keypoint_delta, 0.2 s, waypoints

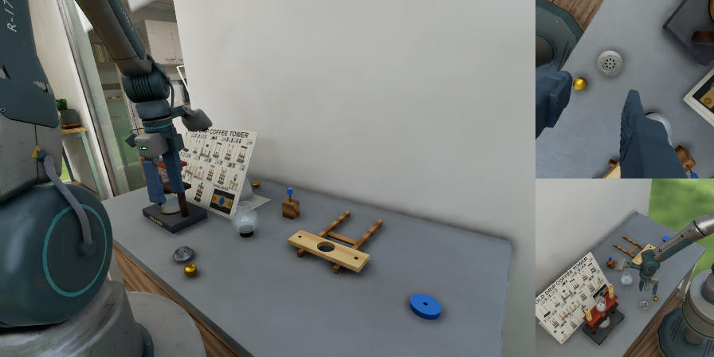R -245 235 626, 4 100 7, 35 -8 93, 55. Base. Camera 423, -3 34 94, 100 7 0

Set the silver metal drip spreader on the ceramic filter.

R499555499501500501501499501 B500500500
